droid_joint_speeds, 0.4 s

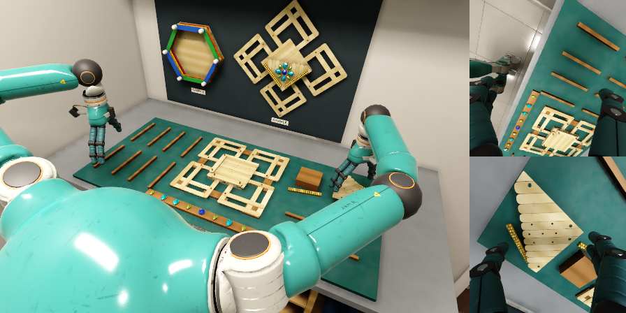R joints 101 69 -68 58 92 -92 -119, 630 -409 891, 1 0 -100, -66 75 -1, 126, tips 0 -72 145, 12 71 147, -12 71 147. L joints 122 105 -81 124 -70 92 66, 392 338 983, 1 0 -100, 94 33 1, 126, tips 0 88 138, 12 -86 139, -12 -87 139. Torso joints 394. Base. Camera -162 -289 1507, 75 28 -60, 36 -93 2

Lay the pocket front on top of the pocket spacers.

[-0.01, 0.00, 0.00, 0.01, 0.00, 0.01, 0.00, 0.01, 0.000, 0.000, 0.000, 0.000, 0.000, 0.000, 0.000, 0.000, 0.000, 0.00, 0.00, 0.00, 0.00, 0.00, 0.00, 0.00, 0.00, 0.000, 0.000, 0.000, 0.000, 0.000, 0.000, 0.000, 0.000, 0.000, 0.000, 0.000, 0.000, 0.000]
